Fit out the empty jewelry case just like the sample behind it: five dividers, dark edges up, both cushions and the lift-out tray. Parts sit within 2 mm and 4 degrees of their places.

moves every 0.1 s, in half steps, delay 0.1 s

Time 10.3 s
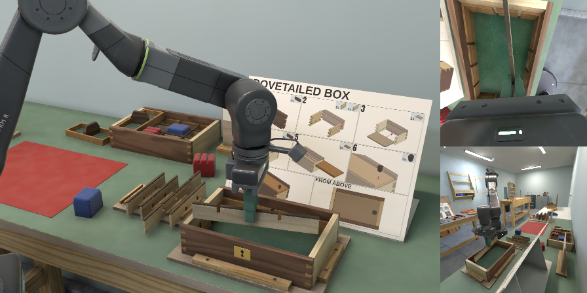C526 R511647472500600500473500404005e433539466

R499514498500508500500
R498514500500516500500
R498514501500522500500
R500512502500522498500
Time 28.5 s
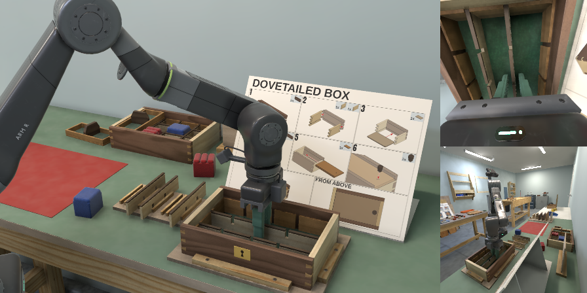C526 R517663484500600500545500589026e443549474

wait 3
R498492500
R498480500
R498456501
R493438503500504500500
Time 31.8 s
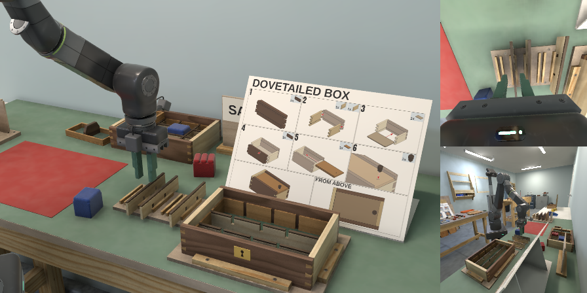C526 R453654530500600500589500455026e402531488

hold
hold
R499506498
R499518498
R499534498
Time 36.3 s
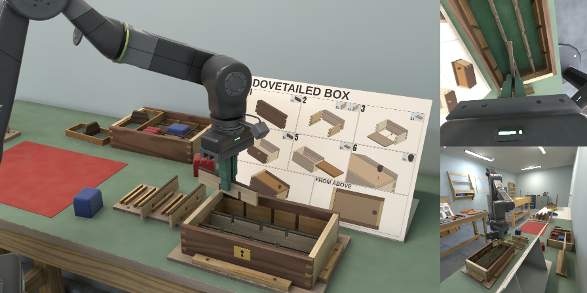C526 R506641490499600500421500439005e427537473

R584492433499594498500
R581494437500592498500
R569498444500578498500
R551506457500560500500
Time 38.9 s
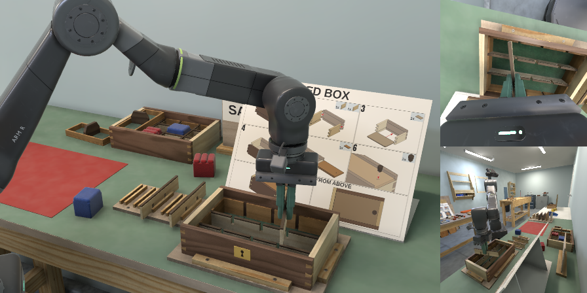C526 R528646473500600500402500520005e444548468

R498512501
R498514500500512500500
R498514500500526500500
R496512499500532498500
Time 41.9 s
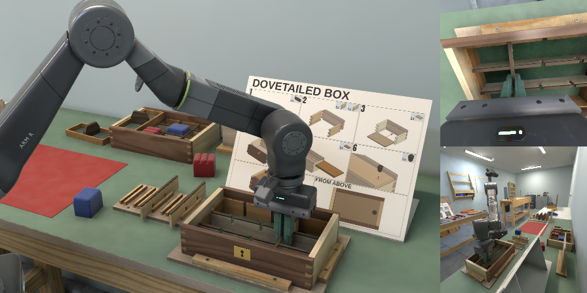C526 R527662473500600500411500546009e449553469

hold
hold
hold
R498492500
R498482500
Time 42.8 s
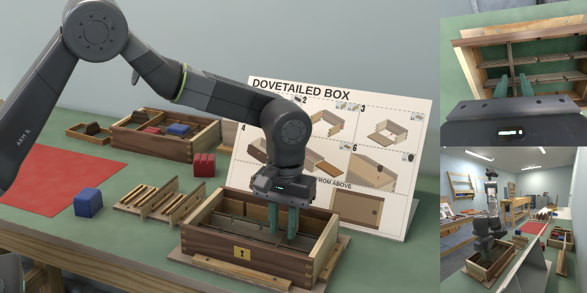C526 R526654474500600500412500547026e444548469

R435476557500498500500
R421484572
R412486578
R409486579
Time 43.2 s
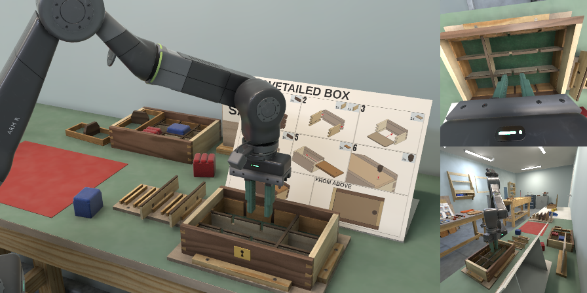C526 R512649487500600500411500546026e432540474

R409486581
R409488581
R412488578
R417490571500498500500
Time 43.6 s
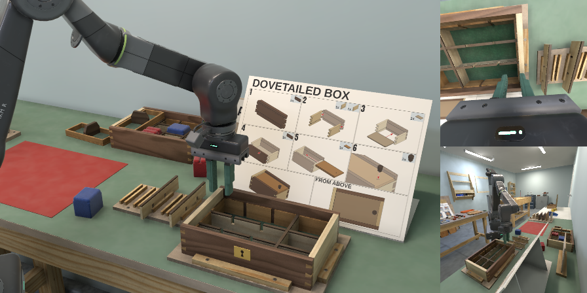C526 R492647505500600500411500546026e419534480

R435504559
R451520542
R472530522501500502500
R488534509
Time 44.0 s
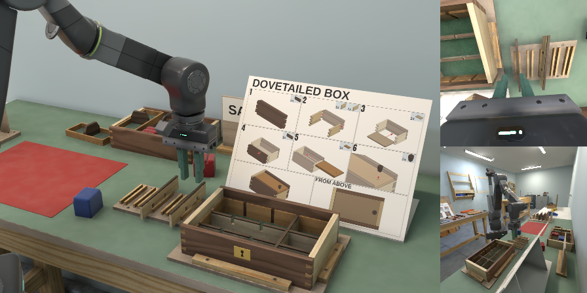C526 R479649516501600500411501546026e414533484

R496526501
R498514500
R499504498
hold
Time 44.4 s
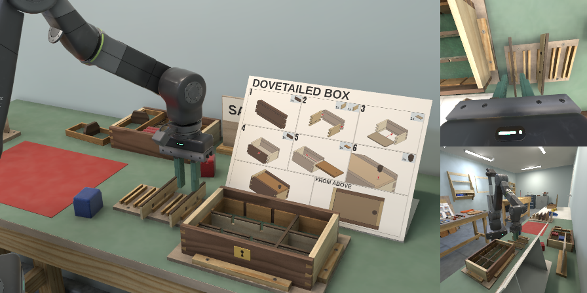C526 R478654517500600500411500546026e416535485

hold
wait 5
R499506498
R498516500
R498534500
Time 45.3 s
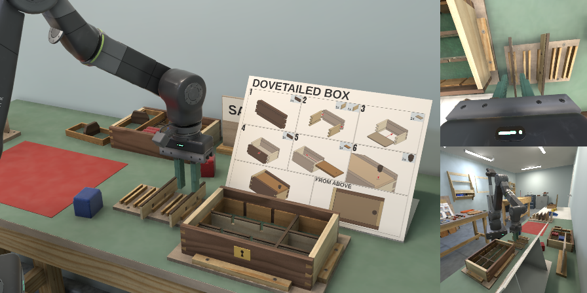C526 R478655517500600500411500546026e417535486

R498544500
R498538500
R498522500
R497508497
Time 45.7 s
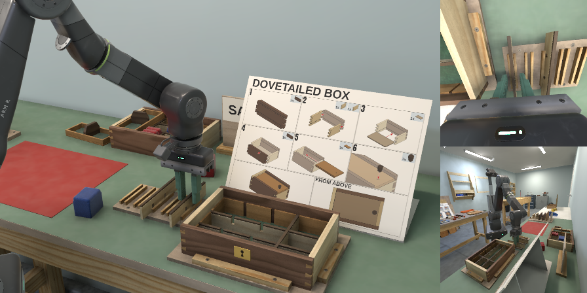C526 R478663517500600500411500546026e420539489

R499502498
hold
R500498498500500500474
R499498498
hold
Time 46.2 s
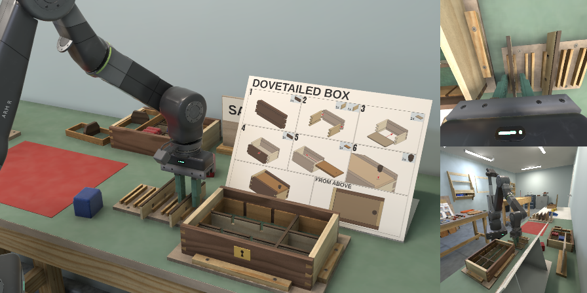C526 R478664517500600500411500546026e420539489

hold
hold
hold
hold
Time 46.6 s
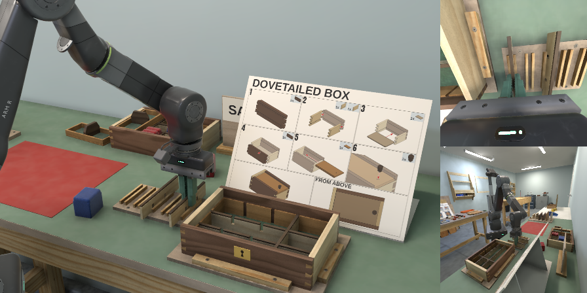C526 R478664517500600500411500546005e420539489

hold
R498492500
R498480500
R499454498500498500500
R499430496500496500500
R506422491500484500500
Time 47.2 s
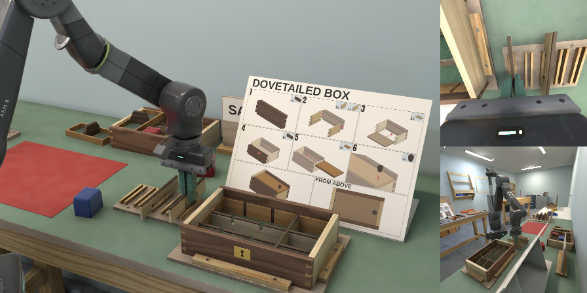C526 R478657517500600500411500545005e416535486

R514428485500470500500
R522450474500450500500
R529472466500430500500
R536486459500416500500
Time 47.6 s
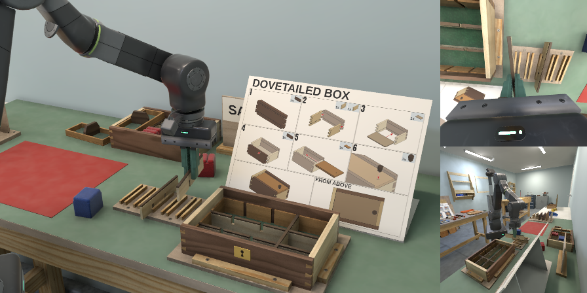C526 R482644513500600500401500517005e414532480

R539490456500406500500
R540492454500402500500
R542492454500402500500
R542492454500404500500
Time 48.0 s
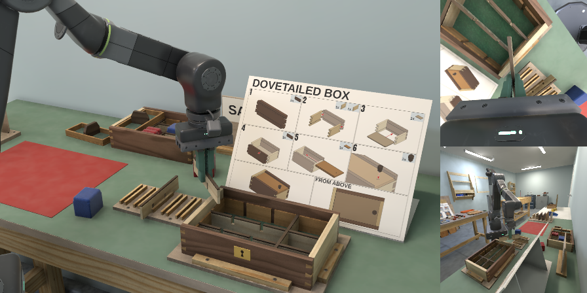C526 R491643504500600500414500450005e419533477

R540494454500404500500
R540492454500402498500
R542492454500402498500
R542492454498402500500
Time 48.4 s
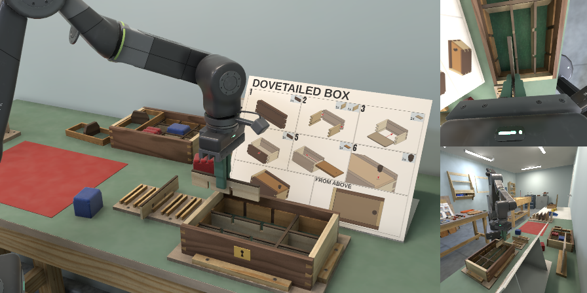C526 R500641494500600501469501405005e424535474

R542492454498402500500
R540492454500404500500
R537494455500408500500
R533498465500422498500
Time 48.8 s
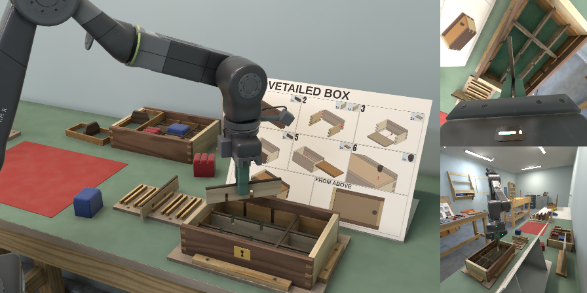C526 R510640484499600500540500408005e430538470

R525506473500438498500
R514516483500460500500
R507526489500480500500
R501524496
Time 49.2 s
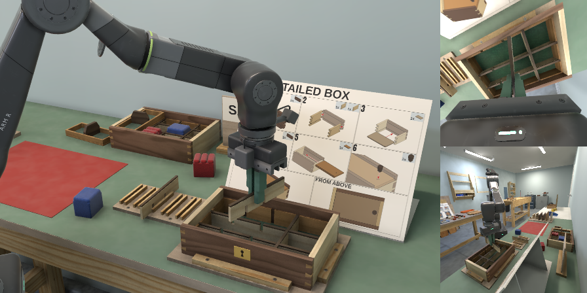C526 R515642479499600500572501431005e434540469

R498514500
hold
hold
hold
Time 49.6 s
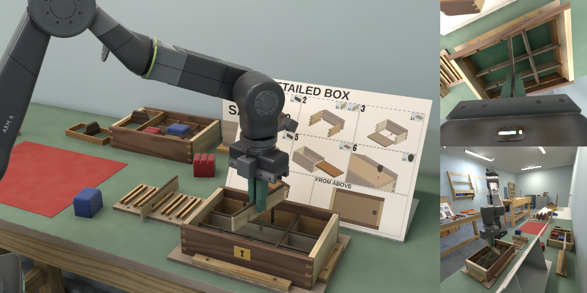C526 R515645479500600500573500432005e435541470

hold
hold
R498500501
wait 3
R498506500500498500500
R498514500500494500500
R500518500500484500500
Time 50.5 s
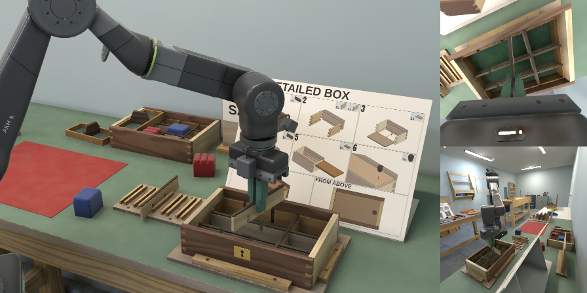C526 R515647479500600500574500433005e435542470

R500516498500474498500
R499512498500470498500
R498510500500470500500
R500508500500478500500
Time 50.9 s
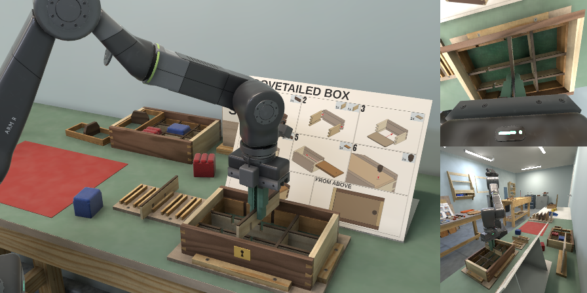C526 R515650479500600500585500448005e437543470

R500506500500488500500
hold
R498500500
hold
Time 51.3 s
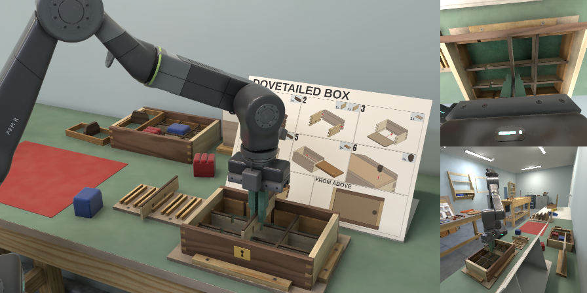C526 R515652479500600500589500455005e437543470

hold
R498502500
R496504499
R496504499
R498504500
R498506500500498500500
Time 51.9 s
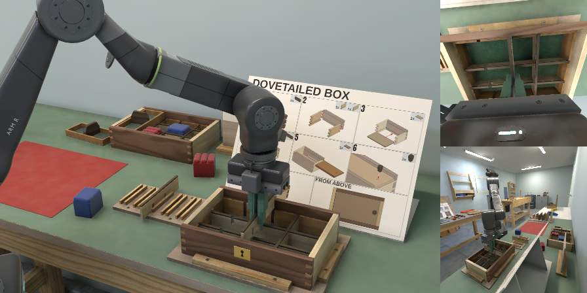C526 R515653479500600500589500455005e438543471

R498510500
R498514500
R496522499
R498524501
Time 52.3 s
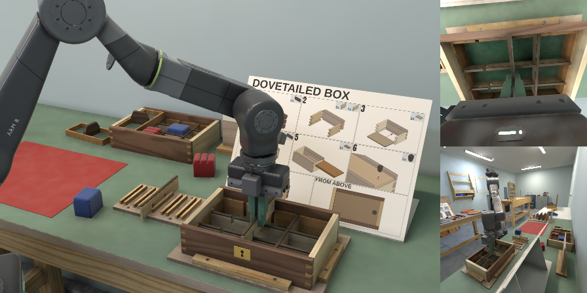C526 R515655479500600500589500455005e439545471

R498524501
R498522500
R496518499
R496512499
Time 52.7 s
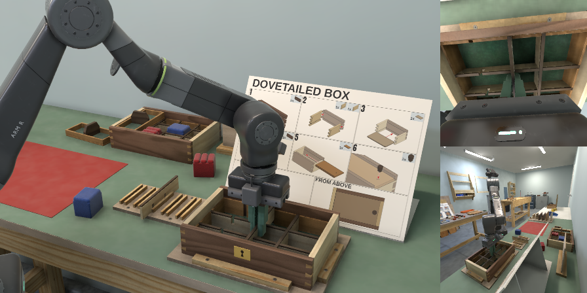C526 R515661479500600500589500455005e441547472

R498506500
R498502500
hold
hold
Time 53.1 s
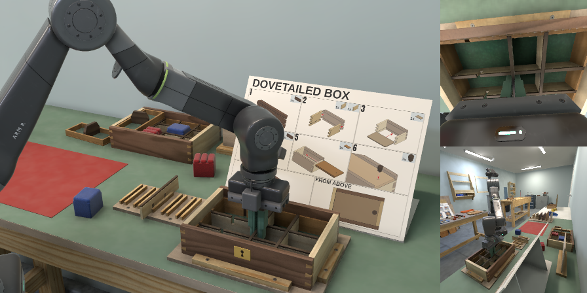C526 R515662479500600500589500455005e442547472

R498500501500500500521
hold
hold
hold
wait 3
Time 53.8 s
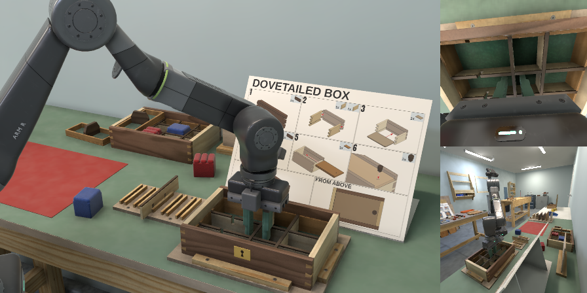C526 R515662479500600500589500455026e442547472

hold
R498490500
R498478500
R498454500
R493434504
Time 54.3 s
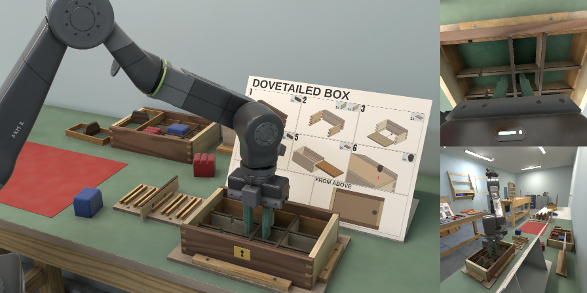C526 R515658479500600500589500455026e440545471

R478434515
R462448530
R439470549
R419488565
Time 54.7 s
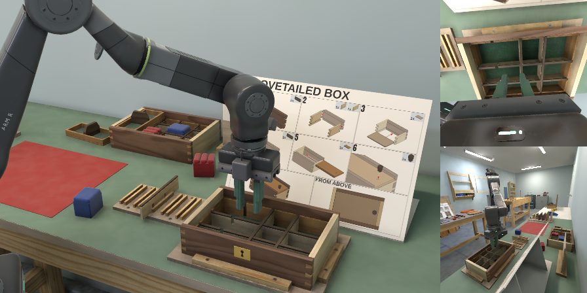C526 R507647486500600500589500455026e430538472

R406498574
R401502579
R401504581
R401502581
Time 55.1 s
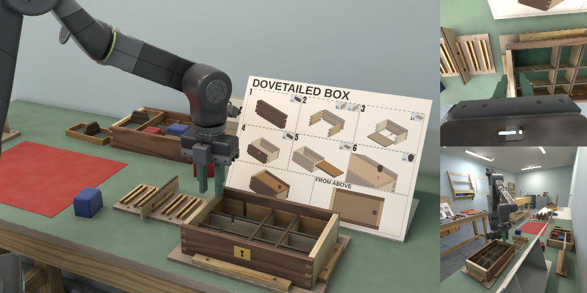C526 R486647503500600500589500455026e417532477

R401502579
R404502576
R416506567
R432512554
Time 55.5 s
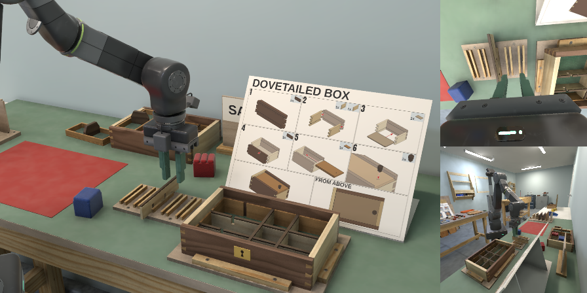C526 R466648519500600500589500455026e406530482

R457522533
R479528518
R493524504500502500500
R496514499
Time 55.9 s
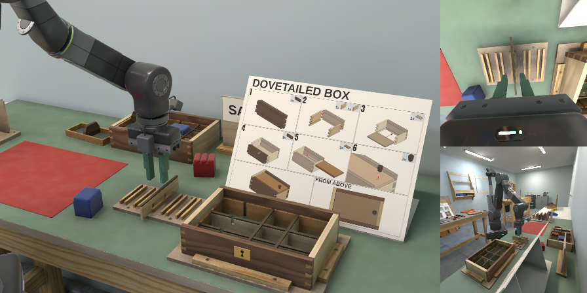C526 R460653524500600500589500454026e405531486

R499506498
hold
hold
hold
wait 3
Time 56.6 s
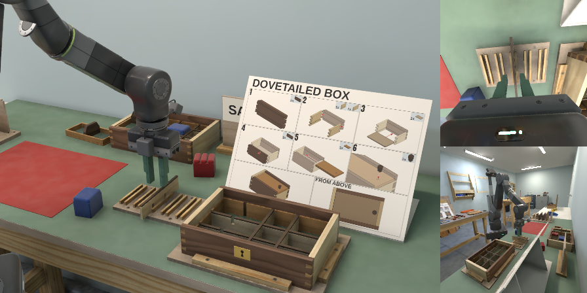C526 R460654524500600500589500454026e405531486

hold
R501506496
R501518496
R500534498
R500544498500498500500
R500538498
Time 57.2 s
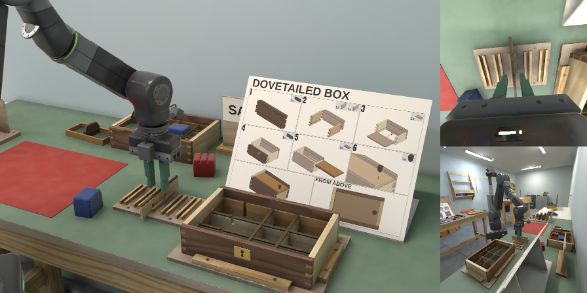C526 R461660524500600500589500455026e409534490

R499522498
R499508498
R498502500
hold
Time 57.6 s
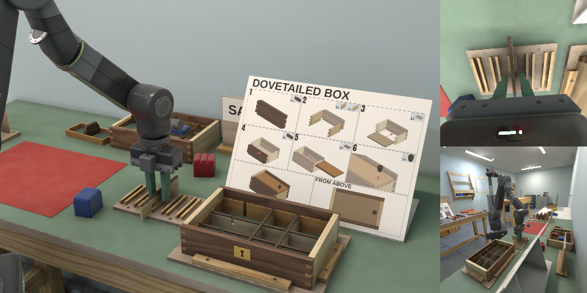C526 R461664524500600499589500455026e410535491

R499498498502500500474
R499498498
hold
hold
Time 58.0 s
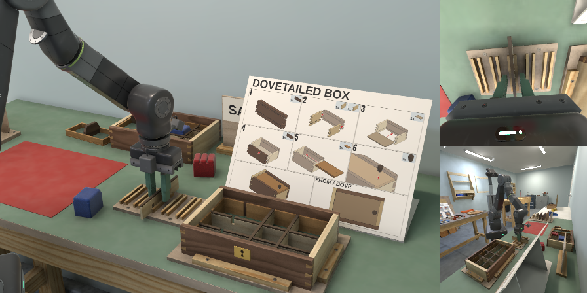C526 R461664524500600500589500455020e410535491

hold
hold
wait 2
R500492498
R500482498
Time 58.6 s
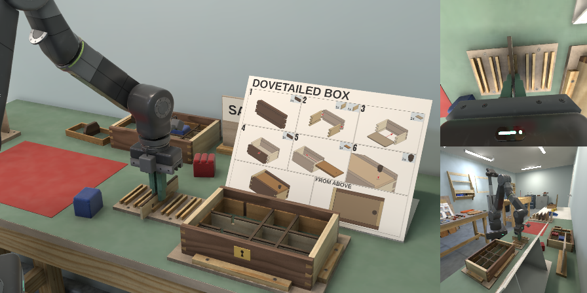C526 R461664524500600500589500455005e410535491

R504466493500502500500
R512452484500504500500
R533452467500506500500
R551458448500510500500
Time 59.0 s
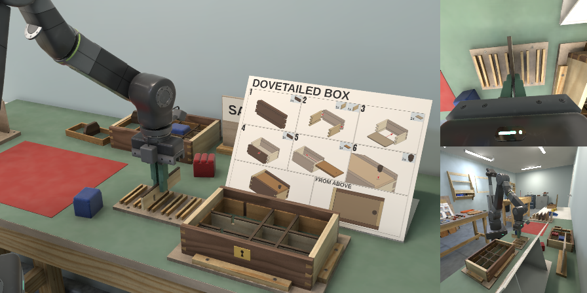C526 R464655521500600500588500453005e408532486

R569460432498514500500
R578458422498516500500
R581456418500516500500
R580456420500516500500
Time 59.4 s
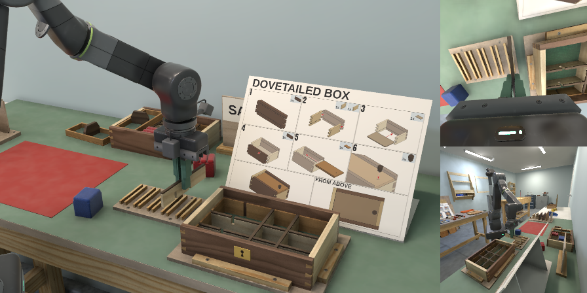C526 R481646505499600500582501443005e413531477

R580458422498516500500
R575464427499514498500
R559480440499512498500
R541500456500508500500
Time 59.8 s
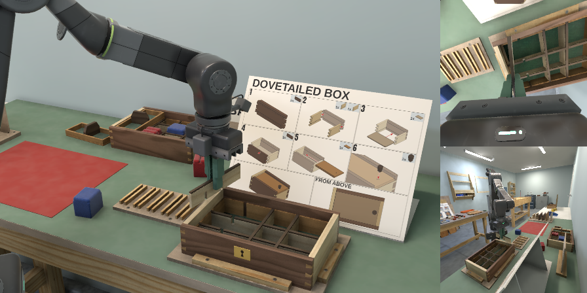C526 R497639490500600500576500435005e420532471

R524522477500506500500
R511532488
R501526496
R498514500
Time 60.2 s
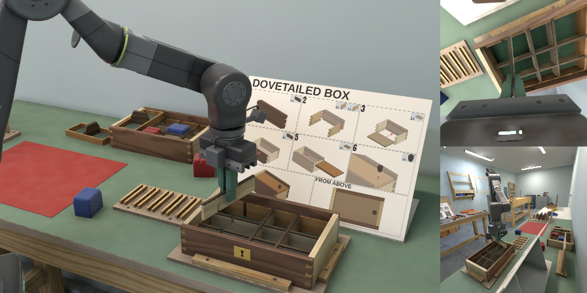C526 R500645486500600500574500433005e425535471

hold
hold
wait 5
R498508501
R498518500500498500500
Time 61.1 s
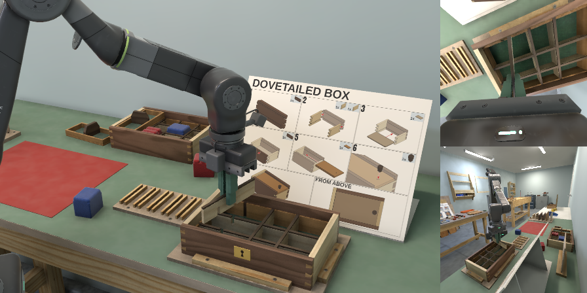C526 R500646487500600500574500433005e425535472

R498520500500486500500
R500514498500474500500
R500512500500470500500
R500510500500470498500
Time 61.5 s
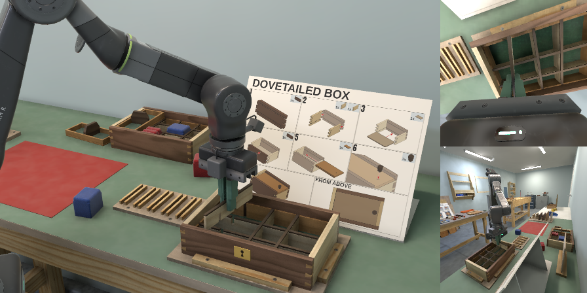C526 R501650487500600500582500443005e427537473

R498508500500478498500
R498506500500488500500
hold
hold
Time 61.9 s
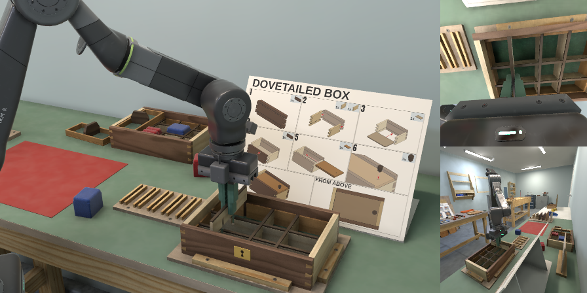C526 R501652487500600500589500455005e428537473

hold
R499502498
hold
R498504500
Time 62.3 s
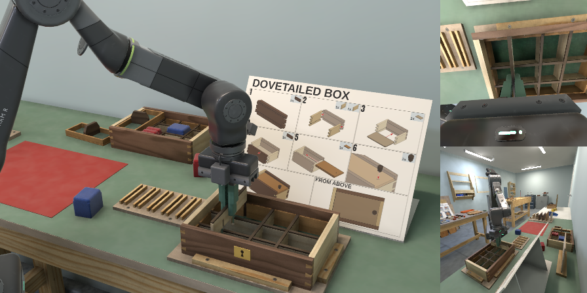C526 R501652487500600500589500455005e428537473

R498506500
R498508500
R498508500
R498514500
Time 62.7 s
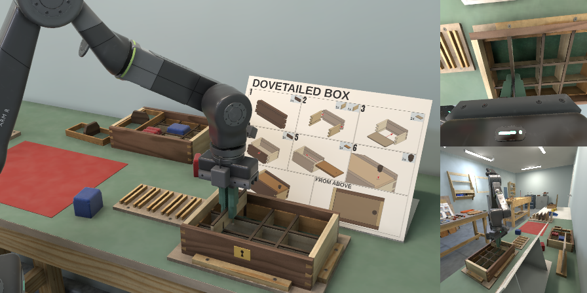C526 R501654487500600500589500455005e429538473

R498518500
R499522498
R499524498
R498524500
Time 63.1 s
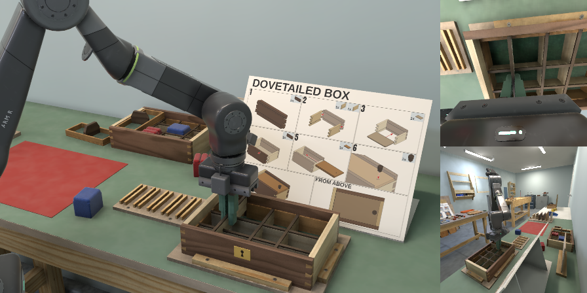C526 R501659486500600500589500455005e431540474

R498518500
R498510500
R498506500
R498504500
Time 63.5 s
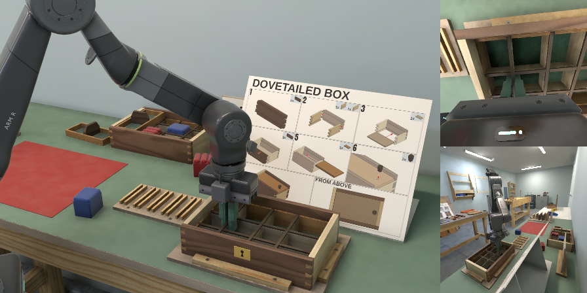C526 R501662487500600500589500455005e433541475

hold
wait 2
R498500500500500500521
hold
hold
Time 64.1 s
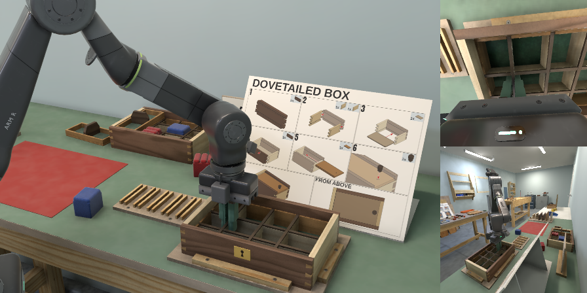C526 R501662487500600500589500455015e433541475

hold
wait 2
R498492500
R498482500
R498460500
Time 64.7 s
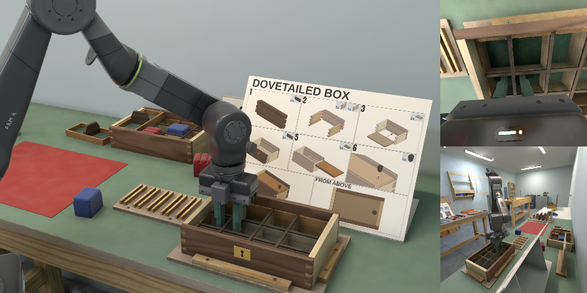C526 R501662487500600500589500455026e432540475

R494438501500500500503
R482434506500498500500
R466442515500498500507
R441464525500498500500
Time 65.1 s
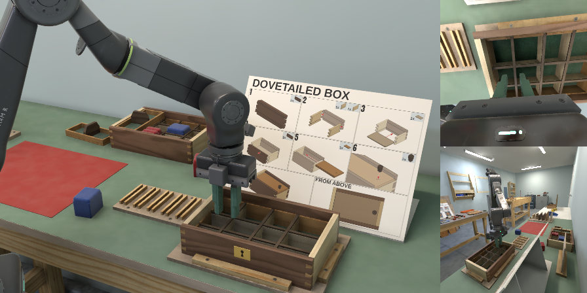C526 R498650488500600500589500455026e424535472

R416482534500496500513
R400494542500494500500
R393498545500494500506
R390500546
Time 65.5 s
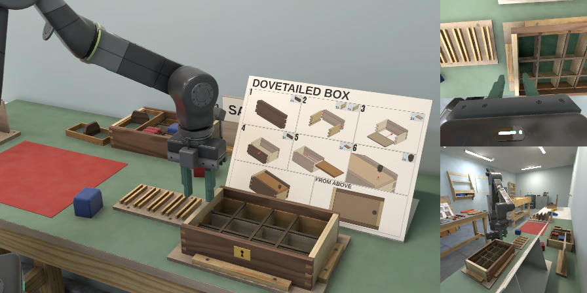C526 R480646495500600500591500458045e409528473

R389500546500496502506
R389500546500494502500
R389500546502494500506
R388500548502494500500
